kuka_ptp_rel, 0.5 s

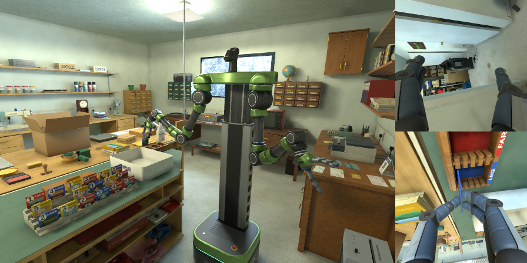R joints 85 20 108 15 -90 -163, 203 -729 135, 37 9 -93, -3 100 8, 0, tips 0 -8 145, 12 8 146, -12 7 146. L joints 56 0 133 0 -101 0, 369 636 197, 55 78 -31, -18 -25 -95, 126, tips 0 75 145, 12 -74 147, -12 -74 147. Torso joints 612. Base. Camera 1389 649 587, -80 -56 -22, -57 82 1

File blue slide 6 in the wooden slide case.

R: PTP_REL {A1 0.49, A2 -0.87, A3 -0.61, A4 1.49, A5 2.29, A6 -1.02}
